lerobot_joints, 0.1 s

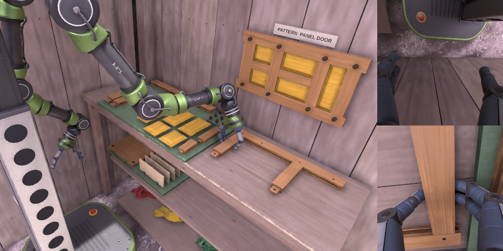R joints 17 25 67 -37 -81 -105, 592 -443 868, 0 3 -100, 0 100 3, 43, tips 0 -31 145, 12 29 146, -12 29 146. L joints 0 -20 68 0 -98 0, 110 220 619, -17 0 -98, -98 0 17, 126, tips 0 75 145, 12 -74 147, -12 -74 147. Torso joints 706. Base. Camera -247 -952 1574, 62 56 -54, 69 -72 5
{"right_j1.pos": 17.1, "right_j2.pos": 24.6, "right_j3.pos": 66.8, "right_j4.pos": -37.0, "right_j5.pos": -80.5, "right_j6.pos": -104.6, "right_grip.pos": 34, "right_thumb_x.pos": 0.0, "right_thumb_y.pos": -30.8, "right_thumb_z.pos": 145.3, "right_index_x.pos": 11.5, "right_index_y.pos": 29.5, "right_index_z.pos": 146.4, "right_middle_x.pos": -11.5, "right_middle_y.pos": 29.4, "right_middle_z.pos": 146.4, "left_j1.pos": -0.3, "left_j2.pos": -20.0, "left_j3.pos": 68.2, "left_j4.pos": 0.1, "left_j5.pos": -98.2, "left_j6.pos": 0.3, "left_grip.pos": 100, "left_thumb_x.pos": 0.0, "left_thumb_y.pos": 75.2, "left_thumb_z.pos": 145.4, "left_index_x.pos": 11.5, "left_index_y.pos": -74.1, "left_index_z.pos": 146.5, "left_middle_x.pos": -11.5, "left_middle_y.pos": -74.1, "left_middle_z.pos": 146.5, "t1.pos": 705.7, "forward.pos": 0.0, "left.pos": 0.0, "turn_left.pos": 0.0}

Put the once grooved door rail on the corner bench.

{"right_j1.pos": 17.1, "right_j2.pos": 24.6, "right_j3.pos": 67.0, "right_j4.pos": -37.0, "right_j5.pos": -80.5, "right_j6.pos": -104.7, "right_grip.pos": 39, "right_thumb_x.pos": 0.0, "right_thumb_y.pos": -34.0, "right_thumb_z.pos": 145.4, "right_index_x.pos": 11.5, "right_index_y.pos": 32.7, "right_index_z.pos": 146.4, "right_middle_x.pos": -11.5, "right_middle_y.pos": 32.7, "right_middle_z.pos": 146.4, "left_j1.pos": -0.3, "left_j2.pos": -20.0, "left_j3.pos": 68.2, "left_j4.pos": 0.1, "left_j5.pos": -98.2, "left_j6.pos": 0.2, "left_grip.pos": 100, "left_thumb_x.pos": 0.0, "left_thumb_y.pos": 75.2, "left_thumb_z.pos": 145.4, "left_index_x.pos": 11.5, "left_index_y.pos": -74.1, "left_index_z.pos": 146.5, "left_middle_x.pos": -11.5, "left_middle_y.pos": -74.1, "left_middle_z.pos": 146.5, "t1.pos": 705.7, "forward.pos": 0.0, "left.pos": 0.0, "turn_left.pos": 0.0}
